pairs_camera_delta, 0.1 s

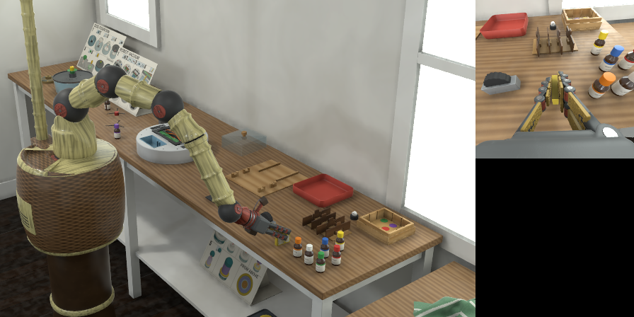R 166 272 2629, 69 33 64, 54 35 -77, 13. Base. Camera 1400, 0 -91 -42

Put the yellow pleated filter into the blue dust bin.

position x=-1 y=-13 z=-4 rotation rx=+0.0 ry=-0.4 rz=-0.2 grip=-13 | base forward=+0 left=+0 turn_left=+0.0
